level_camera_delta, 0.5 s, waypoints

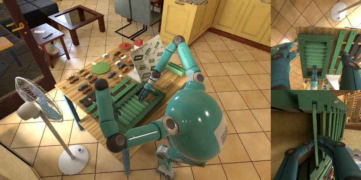R 47 1080 879, -50 66 -56, -43 -75 -50, 4, tips 0 -12 145, 12 10 147, -12 10 147. L -161 878 637, 7 99 7, -75 1 66, 126, tips 0 75 145, 12 -74 147, -12 -74 147. Base. Camera 1122, 0 74 67, 100 0 0

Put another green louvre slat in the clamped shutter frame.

R517474520500500500509t500497500i500505500m500505500 L500500500 B500500500
